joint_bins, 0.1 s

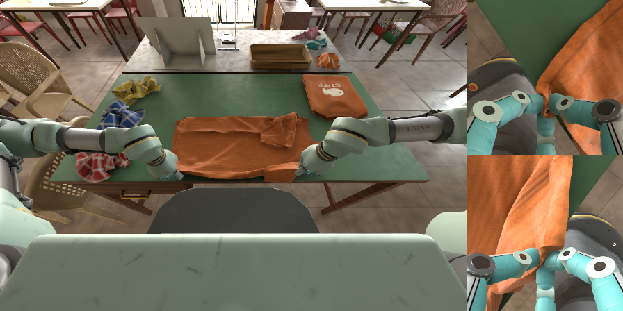R joints 99 59 -122 140 -136 80 60, 346 -251 875, 11 4 -99, -99 -4 -12, 0, tips 0 -12 144, 5 3 142, -5 3 142. L joints 80 54 -105 138 -145 95 59, 344 226 848, 10 0 -99, 99 0 10, 3, tips 0 10 144, 7 -5 143, -9 -4 143. Torso joints 368. Base. Head 0 58. Camera 93 0 1388, 53 0 -85, 0 -100 0

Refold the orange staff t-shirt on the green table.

133 127 130 125 137 132 121 44 128 128 128 128 128 128 128 128 128 131 128 130 123 138 129 121 46 128 128 128 128 128 128 128 128 128 128 128 128 128 128 128
